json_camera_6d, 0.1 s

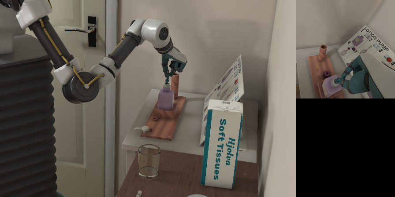R 77 -90 1801, -16 81 57, 86 -17 48, 0, tips 16 39 124, 17 56 125, 6 45 63, -10 43 56, -22 42 51. Base. Camera 823, 4 -91 -41
{"arm": {"position": [0.077, -0.090, 1.801], "rotation": [-0.488, -0.565, 0.665, 0.859, -0.174, 0.482], "gripper": 0.000, "thumb": [0.016, 0.039, 0.124], "index": [0.017, 0.056, 0.125], "middle": [0.006, 0.045, 0.063], "ring": [-0.010, 0.043, 0.056], "little": [-0.022, 0.042, 0.051]}, "base": [0.000, 0.000, 0.000]}

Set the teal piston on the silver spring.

{"arm": {"position": [0.078, -0.087, 1.802], "rotation": [-0.487, -0.565, 0.666, 0.859, -0.173, 0.481], "gripper": 0.000, "thumb": [0.018, 0.054, 0.119], "index": [0.018, 0.041, 0.119], "middle": [0.006, 0.045, 0.063], "ring": [-0.010, 0.044, 0.056], "little": [-0.021, 0.041, 0.051]}, "base": [0.000, 0.000, 0.000]}
